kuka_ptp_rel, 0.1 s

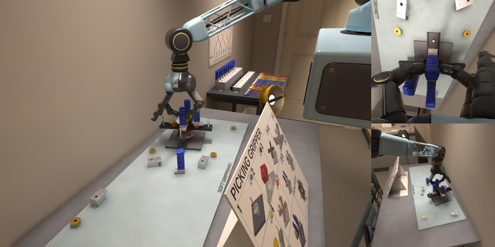R joints 72 84 68 116 -94 67 27, 587 -198 150, -1 0 -100, 96 29 -1, 27, tips 0 -28 158, 30 106 172, 0 23 160, -30 102 174. Torso joints 691. Camera 173 515 505, 44 -79 -43, -88 -47 -4

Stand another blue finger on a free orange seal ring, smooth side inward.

PTP_REL {A1 0.16, A2 -0.59, A3 0.54, A4 0.28, A5 0.70, A6 0.25, A7 -0.10}
GRIP(42.6)
SET_index({index_x 0.0, index_y 1.5, index_z -0.9})
SET_ring({ring_x 0.0, ring_y 2.7, ring_z -2.3})
SET_torso({t1 1.2})
